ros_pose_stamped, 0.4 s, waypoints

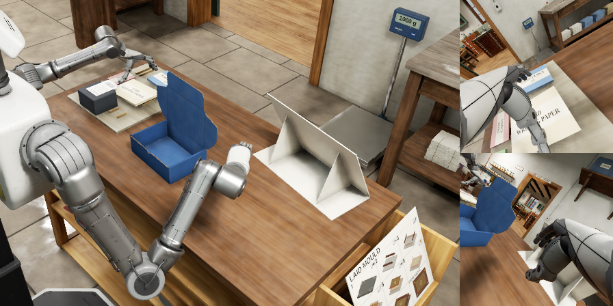R 568 -363 191, 47 29 -84, 71 44 55, 64, tips 12 11 134, 25 91 136, 6 91 136, -12 91 131. L 757 369 116, 0 -15 -99, -100 1 0, 104, tips 6 35 118, 25 -137 117, 6 -137 118, -11 -138 114. Base. Camera -336 -1125 1189, 59 52 -63, 69 -73 5
right_pose: {position: {x: 0.5682, y: -0.3628, z: 0.1910}, orientation: {x: 0.467, y: 0.836, z: 0.250, w: 0.141}}
right_gripper: {position: 0.0641}
right_thumb: {thumb_x: 0.0120, thumb_y: 0.0107, thumb_z: 0.1340}
right_index: {index_x: 0.0247, index_y: 0.0911, index_z: 0.1355}
right_middle: {middle_x: 0.0060, middle_y: 0.0909, middle_z: 0.1356}
right_ring: {ring_x: -0.0116, ring_y: 0.0912, ring_z: 0.1310}
left_pose: {position: {x: 0.7569, y: 0.3692, z: 0.1162}, orientation: {x: 0.703, y: -0.708, z: 0.051, w: 0.053}}
left_gripper: {position: 0.1037}
left_thumb: {thumb_x: 0.0062, thumb_y: 0.0348, thumb_z: 0.1176}
left_index: {index_x: 0.0250, index_y: -0.1371, index_z: 0.1169}
left_middle: {middle_x: 0.0063, middle_y: -0.1371, middle_z: 0.1178}
left_ring: {ring_x: -0.0110, ring_y: -0.1380, ring_z: 0.1139}
base: {forward: 0.0000, left: 0.0000, turn_left: 0.000}

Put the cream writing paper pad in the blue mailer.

right_thumb: {thumb_x: 0.0118, thumb_y: 0.0106, thumb_z: 0.1340}
right_index: {index_x: 0.0247, index_y: 0.0904, index_z: 0.1355}
right_middle: {middle_x: 0.0060, middle_y: 0.0910, middle_z: 0.1356}
right_ring: {ring_x: -0.0116, ring_y: 0.0914, ring_z: 0.1310}
left_pose: {position: {x: 0.7589, y: 0.3716, z: 0.0471}, orientation: {x: 0.703, y: -0.708, z: 0.050, w: 0.050}}
left_thumb: {thumb_x: 0.0062, thumb_y: 0.0353, thumb_z: 0.1170}
left_index: {index_x: 0.0250, index_y: -0.1364, index_z: 0.1171}
left_middle: {middle_x: 0.0063, middle_y: -0.1374, middle_z: 0.1177}
base: {forward: 0.0002, left: 0.0001, turn_left: 0.000}
